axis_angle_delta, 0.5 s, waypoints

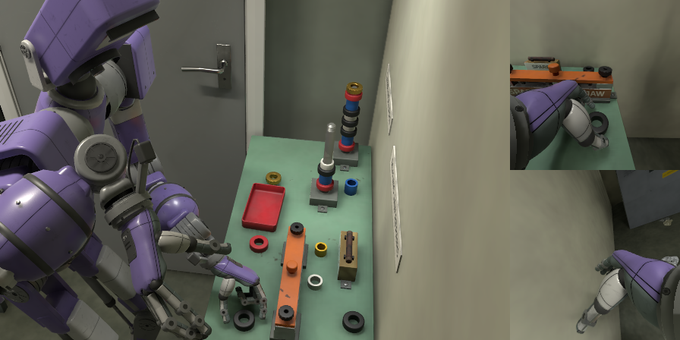R 397 -376 1258, 85 7 -52, -7 -97 -25, 96, tips 15 -12 123, 21 106 124, 4 106 125, -13 107 122. L 390 -100 804, 15 -54 -83, -96 -28 1, 42, tips 15 -8 125, 15 -87 126, 6 -44 74, -10 -41 66. Base. Camera 519 -823 1852, -11 75 -65, 99 15 0

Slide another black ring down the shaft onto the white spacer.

right position: 0.0 0.0 0.0
left position: 0.0 0.0 -1.0; rotation: 0.57 0.05 0.82 0.1; gripper: 3.1; thumb: 0.0 -0.8 0.0; index: 0.0 0.7 0.0; middle: 0.0 0.0 0.0; ring: 0.0 0.0 0.0
base: 0.0 0.0 0.0
